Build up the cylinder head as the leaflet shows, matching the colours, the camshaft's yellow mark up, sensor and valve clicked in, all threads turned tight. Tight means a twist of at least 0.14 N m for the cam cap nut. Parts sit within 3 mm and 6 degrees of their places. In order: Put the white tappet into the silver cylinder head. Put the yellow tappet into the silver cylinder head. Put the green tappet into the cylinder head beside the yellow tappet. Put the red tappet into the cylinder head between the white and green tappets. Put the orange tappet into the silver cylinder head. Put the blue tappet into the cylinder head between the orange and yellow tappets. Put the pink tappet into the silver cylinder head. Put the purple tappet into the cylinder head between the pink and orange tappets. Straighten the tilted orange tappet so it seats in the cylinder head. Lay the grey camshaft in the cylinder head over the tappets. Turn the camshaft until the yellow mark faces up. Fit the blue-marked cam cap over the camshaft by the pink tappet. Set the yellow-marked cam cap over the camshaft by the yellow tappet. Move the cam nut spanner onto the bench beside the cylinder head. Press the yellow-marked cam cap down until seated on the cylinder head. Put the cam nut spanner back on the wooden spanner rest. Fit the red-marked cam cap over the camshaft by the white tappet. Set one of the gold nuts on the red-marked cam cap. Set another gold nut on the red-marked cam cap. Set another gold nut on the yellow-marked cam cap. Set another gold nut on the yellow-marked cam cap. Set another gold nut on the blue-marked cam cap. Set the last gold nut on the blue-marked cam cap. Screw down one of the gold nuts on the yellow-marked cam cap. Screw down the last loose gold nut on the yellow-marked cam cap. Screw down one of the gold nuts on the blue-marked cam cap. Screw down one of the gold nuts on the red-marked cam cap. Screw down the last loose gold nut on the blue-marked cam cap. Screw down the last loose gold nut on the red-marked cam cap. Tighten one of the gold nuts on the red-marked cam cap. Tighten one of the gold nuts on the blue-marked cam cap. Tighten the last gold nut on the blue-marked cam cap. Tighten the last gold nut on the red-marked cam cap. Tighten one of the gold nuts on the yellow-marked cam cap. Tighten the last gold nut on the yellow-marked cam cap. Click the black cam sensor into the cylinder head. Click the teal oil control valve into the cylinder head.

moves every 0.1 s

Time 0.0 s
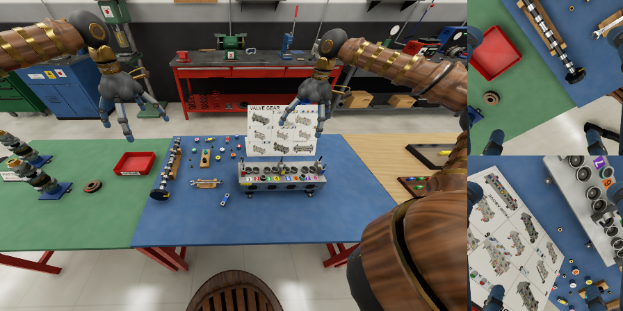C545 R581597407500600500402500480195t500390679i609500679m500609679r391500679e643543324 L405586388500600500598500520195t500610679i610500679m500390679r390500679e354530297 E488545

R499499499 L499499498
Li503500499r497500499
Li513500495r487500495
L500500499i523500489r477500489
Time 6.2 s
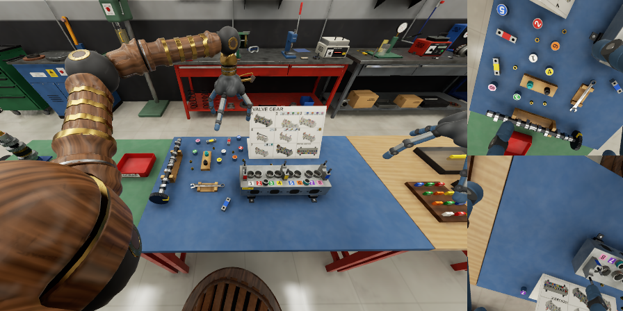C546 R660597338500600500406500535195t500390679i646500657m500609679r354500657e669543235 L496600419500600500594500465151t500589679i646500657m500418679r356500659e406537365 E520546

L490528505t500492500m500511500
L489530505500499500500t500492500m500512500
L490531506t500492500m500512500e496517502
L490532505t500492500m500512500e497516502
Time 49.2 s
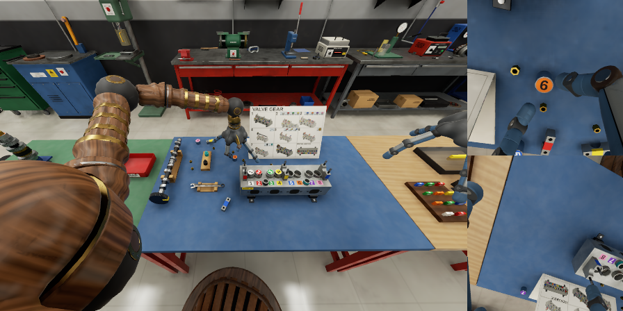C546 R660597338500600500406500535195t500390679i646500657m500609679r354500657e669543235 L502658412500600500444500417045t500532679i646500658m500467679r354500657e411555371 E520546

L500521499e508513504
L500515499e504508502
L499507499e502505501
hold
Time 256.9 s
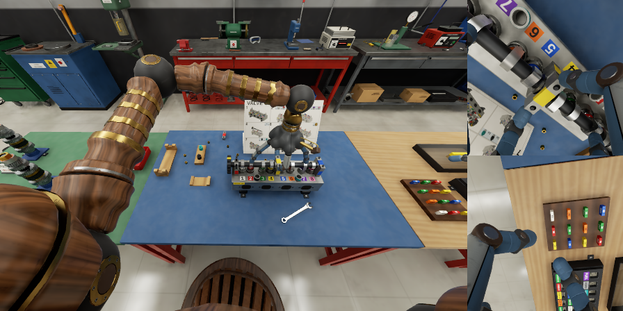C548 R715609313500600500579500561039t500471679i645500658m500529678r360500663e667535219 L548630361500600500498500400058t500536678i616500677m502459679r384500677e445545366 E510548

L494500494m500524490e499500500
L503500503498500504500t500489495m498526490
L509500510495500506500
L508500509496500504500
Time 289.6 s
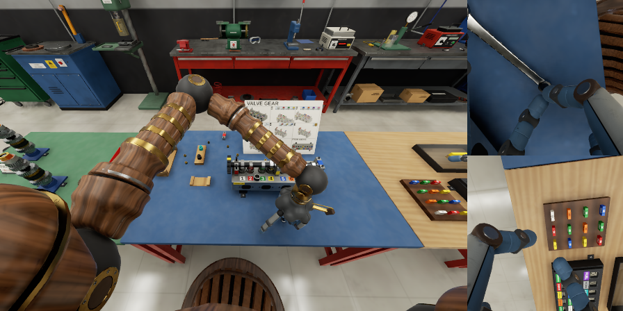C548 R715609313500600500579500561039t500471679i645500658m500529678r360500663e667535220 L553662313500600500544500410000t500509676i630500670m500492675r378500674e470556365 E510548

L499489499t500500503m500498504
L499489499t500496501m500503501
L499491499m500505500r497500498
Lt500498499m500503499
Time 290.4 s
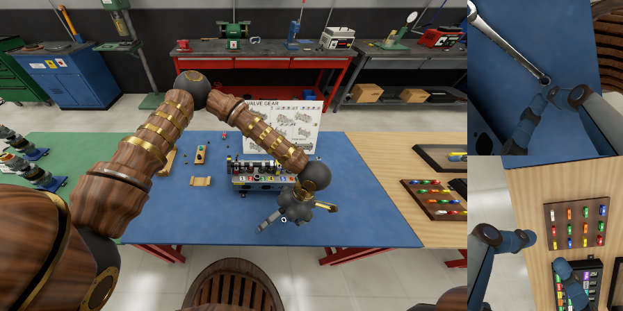C548 R715609313500600500579500561039t500471679i645500658m500529678r360500663e667535220 L554658313500600500544500410000t500508679i639500663m500492679r359500662e469554365 E510548

Lt500564510i504500497m500440510r497500498
Lt500584503i506500495m500413502r495500496
Lt500569494m500423492r496500496
Lt500538492r498500498
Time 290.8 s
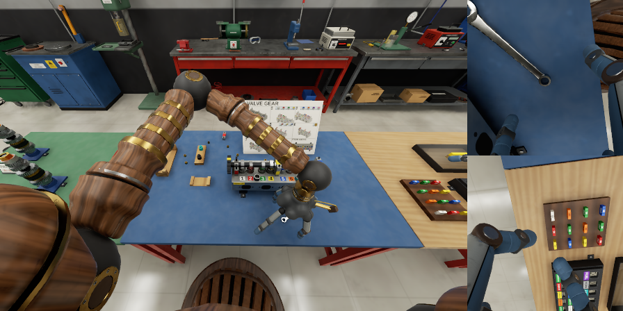C548 R715609313500600500579500561039t500471679i645500658m500529678r360500663e667535220 L554658313500600500544500410158t500590686i644500659m500412686r356500659e469554365 E510548

Lt500520493r498500498
Lm500492497r496500496
Lt500507497r496500496
Lt500504499
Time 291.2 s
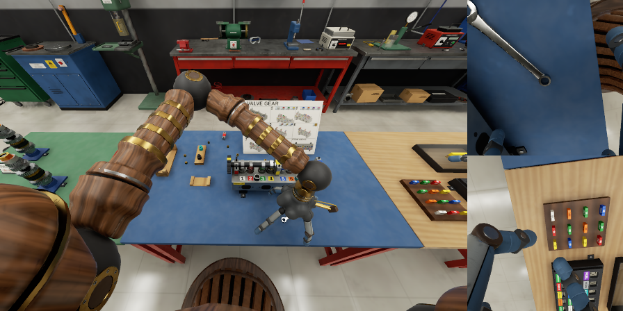C548 R715609313500600500579500561039t500471679i645500658m500529678r360500663e667535220 L554658313500600500544500410195t500609679i646500658m500391679r356500660e469554365 E510548

hold
L499500499t500488500m500505500r498500498
L500501500t500486500m500511500
L500502500t500488500m500511500r497500497
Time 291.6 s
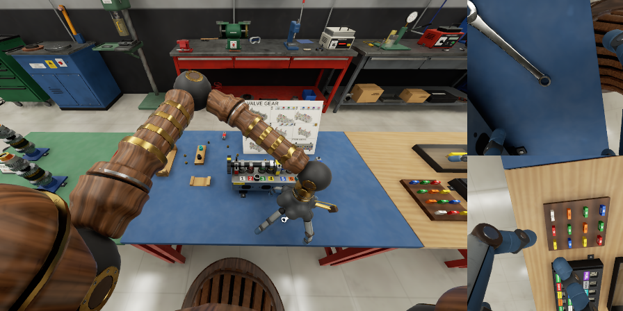C548 R715609313500600500579500561039t500471679i645500658m500529678r360500663e667535220 L554658313500600500544500410185t500601679i646500658m500396679r357500661e469554365 E510548

L500502500t500493500m500511500
L500502500t500494500m500511500
L501502500m500511500
L501503500t500495500m500511500
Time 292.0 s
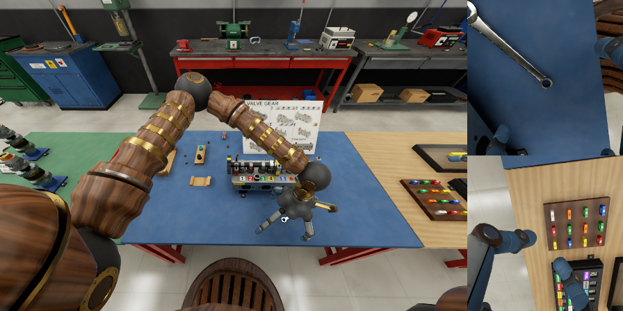C548 R715609313500600500579500561039t500471679i645500658m500529678r360500663e667535220 L554659314500600500544500410162t500592679i646500658m500410679r358500661e470555364 E510548

L500503500t500493500m500511500
L500502500t500492500m500511500
L501502500t500492500m500511500
L501502500t500492500m500511500
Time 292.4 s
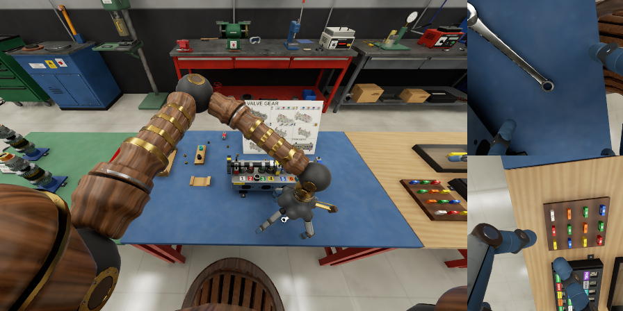C548 R715609313500600500579500561039t500471679i645500658m500529678r360500663e667535220 L555661314500600500544500410140t500584679i646500658m500424679r358500661e471556364 E510548

L500502500t500492500m500511500
L500502500t500492500m500512500
L500502500t500492500m500512500
L500502500t500492500m500512500
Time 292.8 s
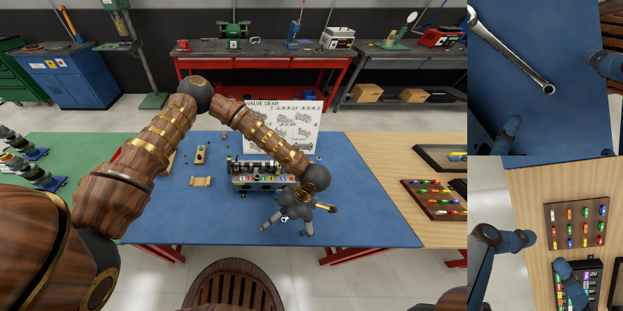C548 R715609313500600500579500561039t500471679i645500658m500529678r360500663e667535220 L556662314500600500544500410116t500573679i646500658m500437679r358500661e471557364 E510548

L501502500t500490500m500513500
L501502500t500488500m500513500
L500502500t500488500m500513495
L500502500t500488499m500513489
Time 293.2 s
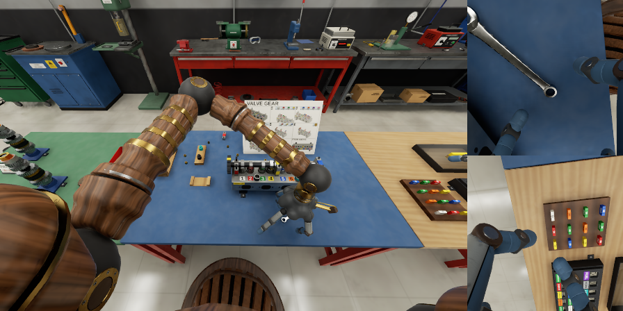C548 R715609313500600500579500561039t500471679i645500658m500529678r360500663e667535220 L556663315500600500544500410087t500560679i646500658m500453678r358500661e472558364 E510548

L500502500t500487500m500511488
L500502500t500488497m500512488
L501503500t500488493m500512493
L501503500t500489489m500511497
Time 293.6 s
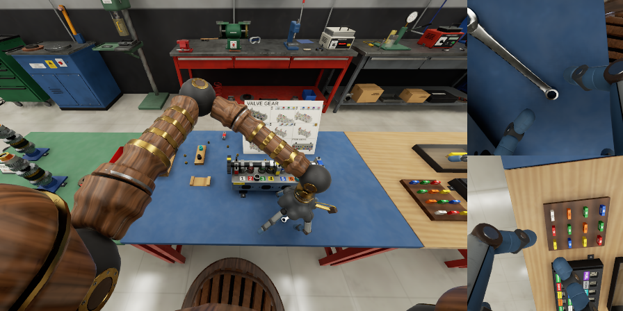C548 R715609313500600500579500561039t500471679i645500658m500529678r360500663e667535220 L557664315500600500544500410056t500544676i646500658m500468664r358500661e472559364 E510548

L500502500t500488487m500506499
L500501500t500488491m500506500
L501502500t500491495m500505499
L501502500t500494499m500504500
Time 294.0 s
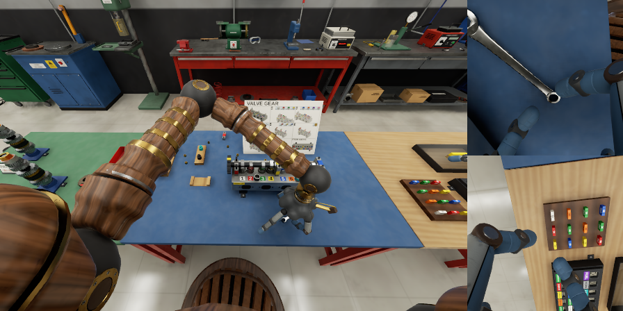C548 R715609313500600500579500561039t500471679i645500658m500529678r360500663e667535220 L558666315500600500544500410032t500529663i646500658m500477663r358500661e473560364 E510548

L500502500t500496500
L500503500t500496500m500501500e504500499
L500505499t500495500
L499507499t500498499m500503498r497500497
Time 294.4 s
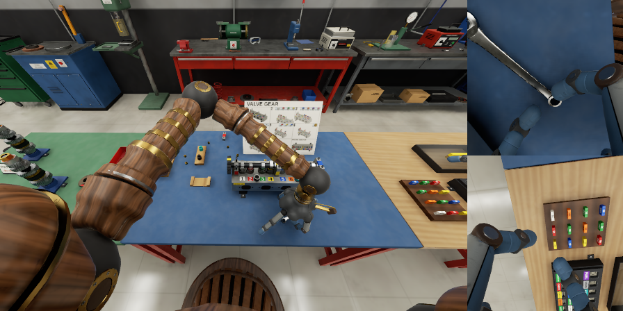C548 R715610313500600500579500561039t500471679i645500658m500529678r360500663e667536220 L558668315500600500544500410025t500524663i646500658m500479663r358500661e474561364 E510548

L499509499t500495497i497500502m500509495r499500499
L499509499t500499499i500500499m500502499r496500497
L499508499t500496498i498500501m500504497r498500498
L499505499t500500502i503500498m500495503r495500496
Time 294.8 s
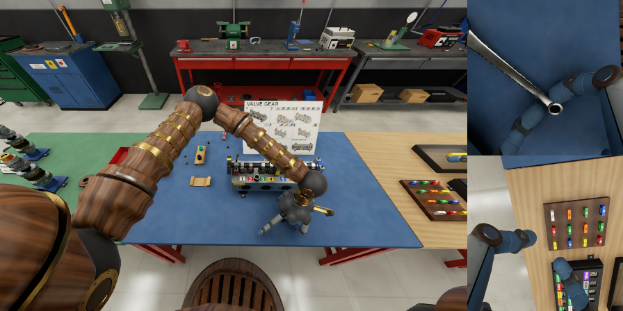C548 R715610313500600500579500561039t500471679i645500658m500529678r360500663e667536220 L558672315499600500544500410017t500520661i644500659m500484660r357500660e474564364 E510548

hold
hold
hold
Lt500495500m500505500
